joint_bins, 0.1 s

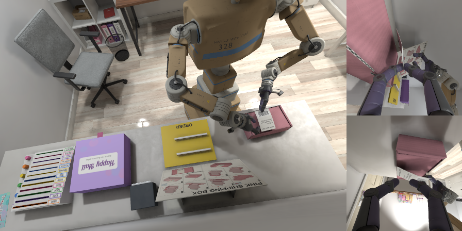R joints 88 31 -90 76 -49 23 -35, 505 -88 945, 10 70 -71, -99 8 -6, 22, tips 0 -19 146, 0 19 146. L joints 57 26 -122 106 59 -28 -134, 436 7 910, 75 -65 -10, 9 -6 99, 0, tips 0 5 145, 0 -6 146. Torso joints 483. Base. Camera 703 -504 1767, -45 6 -89, 35 93 -12

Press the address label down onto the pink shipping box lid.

126 119 127 119 131 124 131 45 128 128 128 128 128 128 137 131 129 135 111 116 147 0 128 128 128 128 128 128 127 128 128 128
